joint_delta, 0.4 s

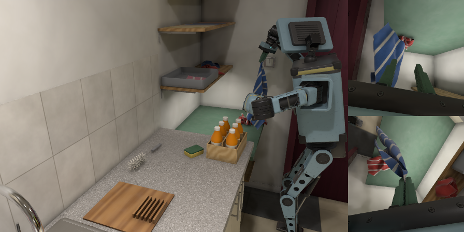R joints 142 40 -77 118 113 -103 -46, 344 -155 1322, 37 1 -93, 73 62 30, 2. L joints 97 56 -103 134 -117 25 5, 360 55 1026, 22 -79 -57, 97 19 13, 39. Torso joints 494. Base. Camera 99 1811 1659, 39 -85 -36, -91 -41 -2

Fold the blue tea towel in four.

R514497499495525498341502 L501500501501500501500500 B500500500
